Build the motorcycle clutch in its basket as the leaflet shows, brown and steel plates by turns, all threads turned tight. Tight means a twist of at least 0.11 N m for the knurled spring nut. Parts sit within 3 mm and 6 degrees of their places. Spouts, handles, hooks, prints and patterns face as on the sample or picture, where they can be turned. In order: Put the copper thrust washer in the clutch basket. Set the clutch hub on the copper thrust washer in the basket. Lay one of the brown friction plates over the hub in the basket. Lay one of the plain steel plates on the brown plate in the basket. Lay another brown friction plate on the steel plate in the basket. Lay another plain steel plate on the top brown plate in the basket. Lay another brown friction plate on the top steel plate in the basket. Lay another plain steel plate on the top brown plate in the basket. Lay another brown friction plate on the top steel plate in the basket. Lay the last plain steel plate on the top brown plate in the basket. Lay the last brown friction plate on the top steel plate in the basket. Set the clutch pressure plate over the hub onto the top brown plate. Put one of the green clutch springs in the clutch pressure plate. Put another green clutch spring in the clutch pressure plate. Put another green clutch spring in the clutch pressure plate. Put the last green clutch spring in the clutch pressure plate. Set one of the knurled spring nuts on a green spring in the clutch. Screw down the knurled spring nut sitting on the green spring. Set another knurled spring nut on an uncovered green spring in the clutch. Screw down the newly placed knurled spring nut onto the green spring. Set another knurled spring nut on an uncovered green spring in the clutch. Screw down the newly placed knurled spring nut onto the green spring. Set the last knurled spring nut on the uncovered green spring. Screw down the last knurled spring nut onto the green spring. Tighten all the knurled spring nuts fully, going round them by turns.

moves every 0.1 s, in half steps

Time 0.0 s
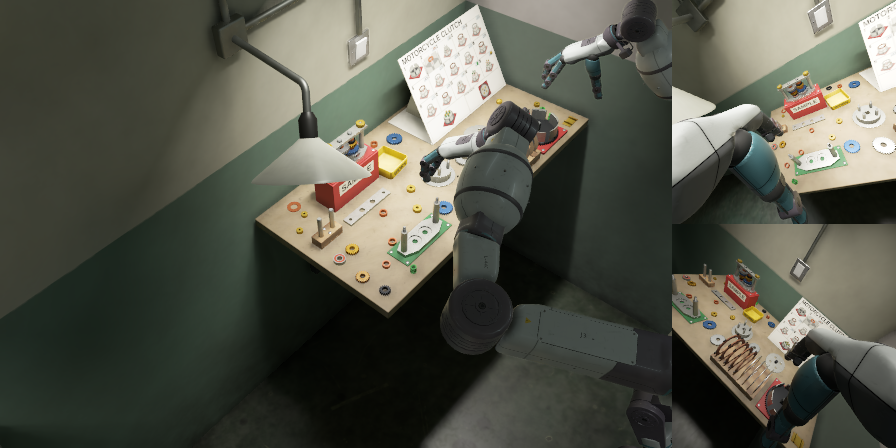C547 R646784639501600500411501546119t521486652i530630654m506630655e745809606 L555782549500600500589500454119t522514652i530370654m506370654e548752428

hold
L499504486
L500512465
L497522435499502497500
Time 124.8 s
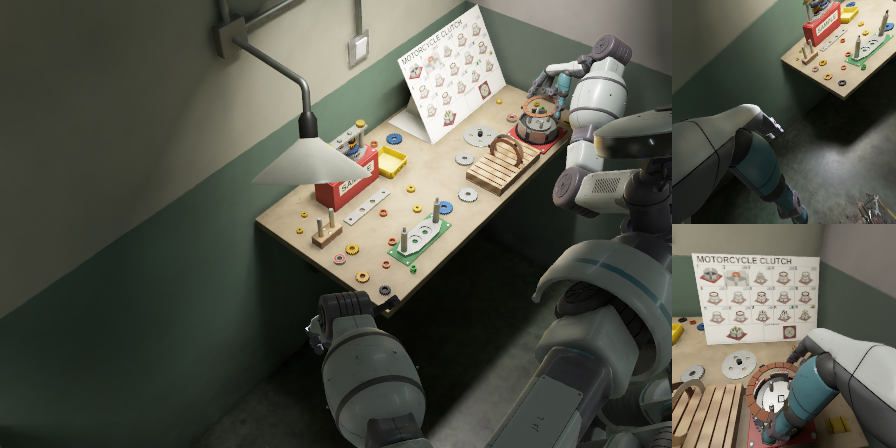C547 R641825675462588472457510590077t521492653i521624654m509555585e644818571 L486795433515597480558475423119t522514652i530370654m506370654e526712316

R509528507499504504500
hold
R500502500
hold
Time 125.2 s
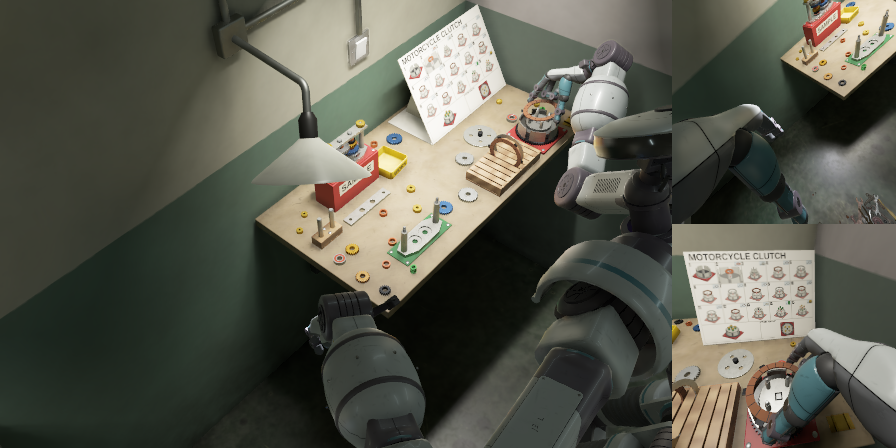C547 R642829676460587472458510590077t521492653i521624654m509555585e644818571 L485795433515597480558475423119t522514652i530370654m506370654e526712316

R500502500501500498500
R500500500
hold
hold
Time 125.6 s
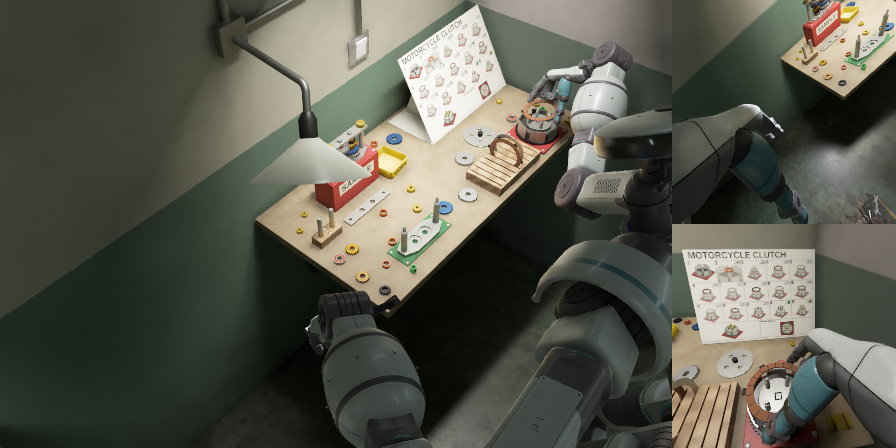C547 R642829676460587472458510590077t521492653i521624654m509555585e644818570 L485795433515597480558475423119t522514652i530370654m506370654e526712316

hold
R502512501498502508500
R501524502494502513500
R501528502495502511500
R501524502
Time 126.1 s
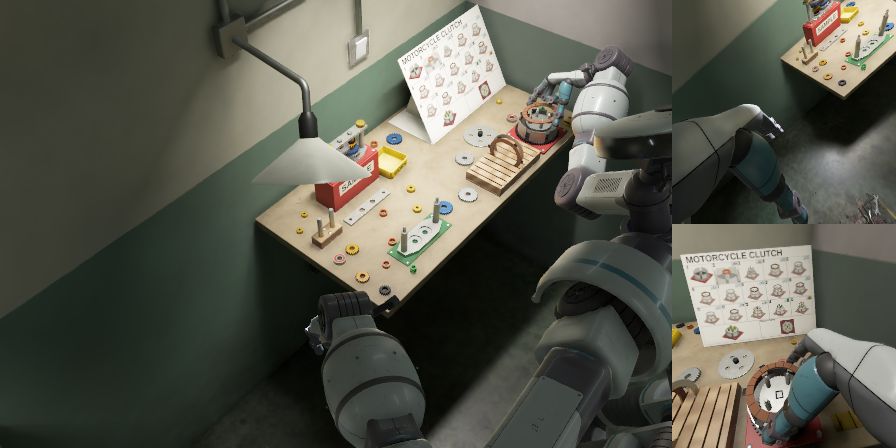C547 R642833677454584470459510591077t521492653i521624654m509555585e645819570 L485795433515597480558475423119t522514652i530370654m506370654e526712316

R501522498
R501516498
R500508500
hold
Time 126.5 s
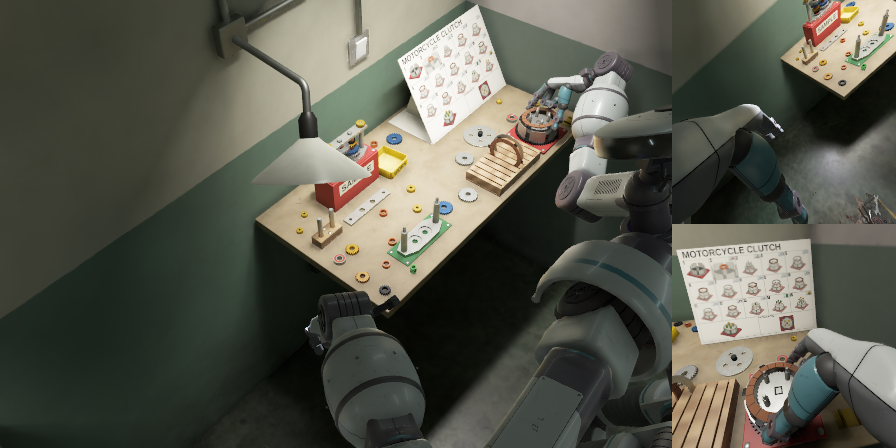C547 R642836677454584470459510591077t521492653i521624654m509555585e645820569 L485795433515597480558475423119t522514652i530370654m506370654e526712316

hold
R500500500
Rt500503501i500497501
Rt500501500i500499500
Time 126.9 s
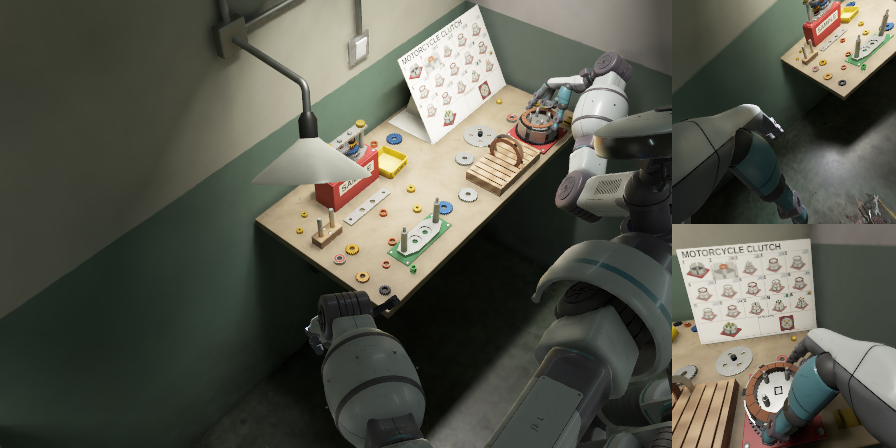C547 R642836677454584470459510591078t521492653i521625654m509555585e645820569 L485795433515597480558475423119t522514652i530370654m506370654e526712316

Rt500499500i500501500
hold
hold
Rt500499500i500501500
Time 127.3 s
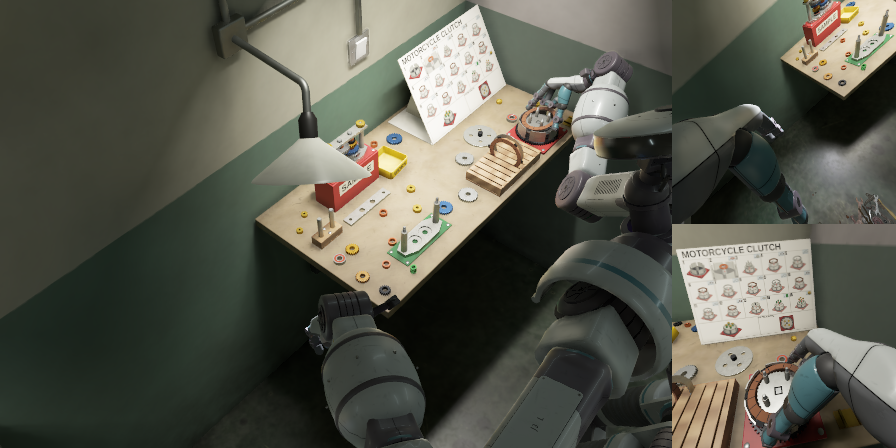C547 R642836677454584470459510591080t521490653i521626654m509555585e645820569 L485795433515597480558475423119t522514652i530370654m506370654e526712316

Rt500497499i500502499
Rt501496498i501505498m500500502
Rt501497499m500500505
Rt500499500i500505499m500500506
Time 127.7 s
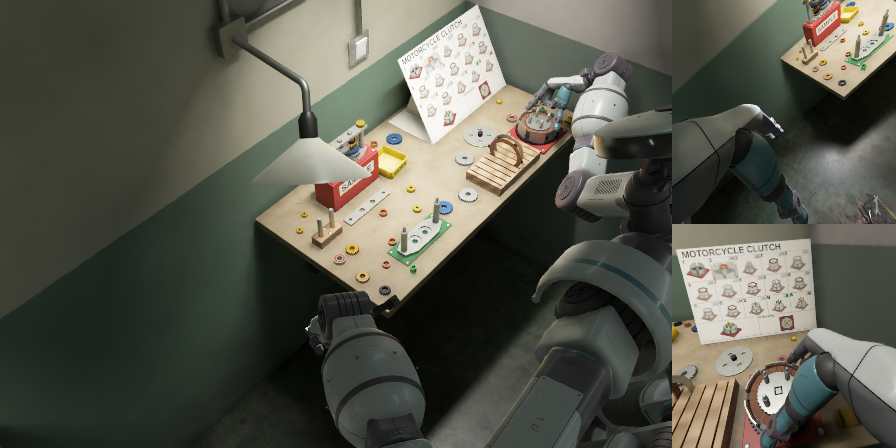C547 R642836677454584470459510591084t522486652i522626654m509554588e645820569 L485795433515597480558475423119t522514652i530370654m506370654e526712316

Rm500500505
Rm500500503
Rm500500502
hold
Rm500500501
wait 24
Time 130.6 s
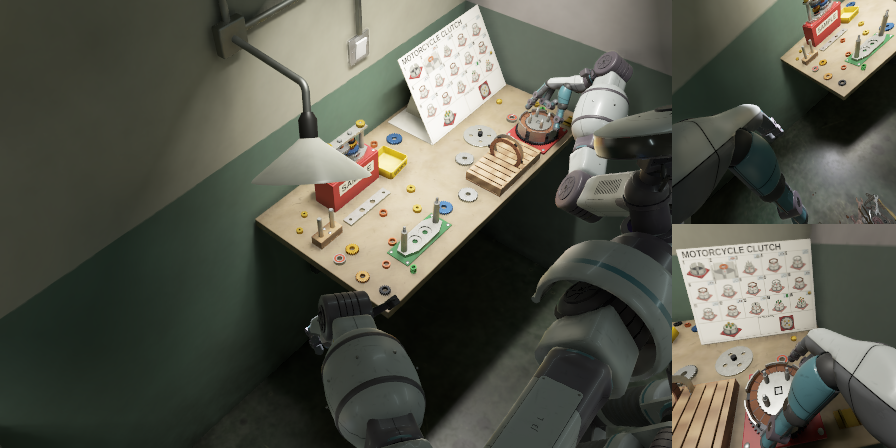C547 R642836677454584470459510591085t521486652i522630652m509554593e645820569 L485795433515597480558475423119t522514652i530370654m506370654e526712316

R500486500
R495470496500498500500e488490507
R473460472499492504500
R447462444498486508500
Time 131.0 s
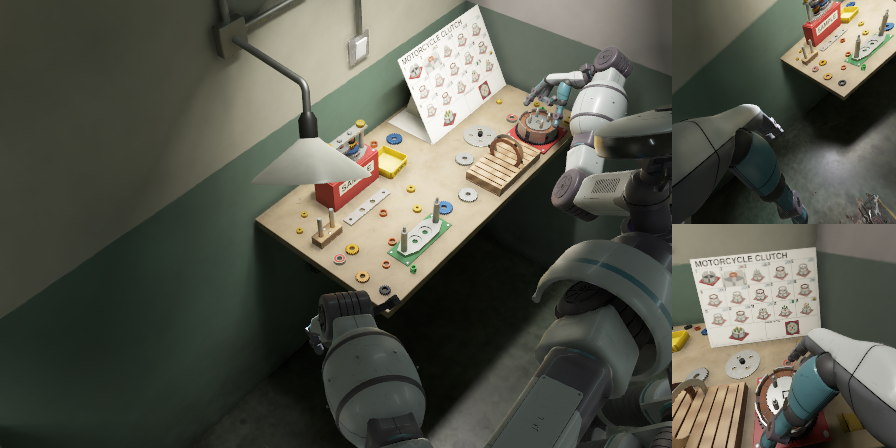C547 R639830672453583468456509589085t521486652i522630652m509554593e642819569 L486795433515597480558475423119t522514652i530370654m506370654e526712316

R427472426496476515500
R417484417494468521500e481524465
R417502417493464525500e513538460
R427516421491464524500e534544460
